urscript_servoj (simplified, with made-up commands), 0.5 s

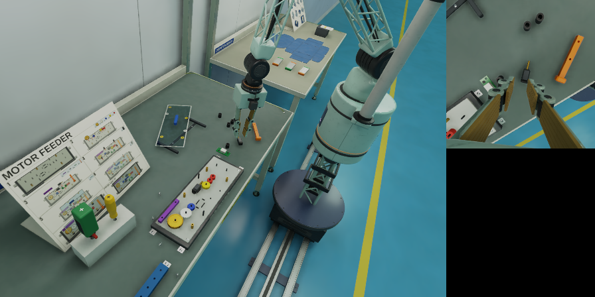R joints -46 44 129 2 7 86, 441 421 883, 0 1 -100, -68 -73 -1, 32. Torso joints 219. Base. Camera 113 1393 1705, 28 -68 -68, -86 -49 13
servoj([-0.7954, 0.7687, 2.2507, 0.0373, 0.1150, 1.5043])
rq_move(209)
set_torso([0.219])
set_base([0.000, 0.000, 0.0000])

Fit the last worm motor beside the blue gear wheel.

servoj([-0.7810, 0.8153, 2.2687, -0.0238, 0.0566, 1.6386])
set_base([0.000, 0.000, 0.0001])
